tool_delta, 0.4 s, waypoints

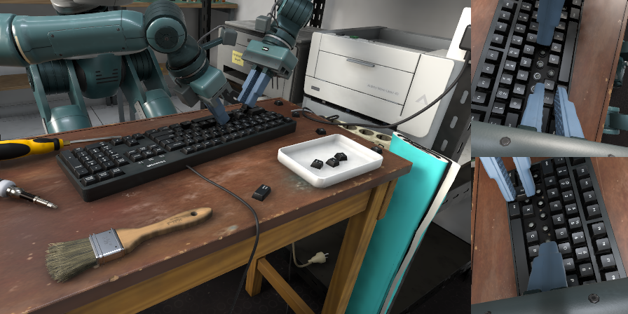R -10 253 615, 44 82 36, 65 -1 -76, 0. L 41 239 685, -42 83 -37, -65 1 76, 15. Base. Camera 289, 3 49 87, 100 -7 0

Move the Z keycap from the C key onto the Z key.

R497499502500499500500 L494500511499500501496
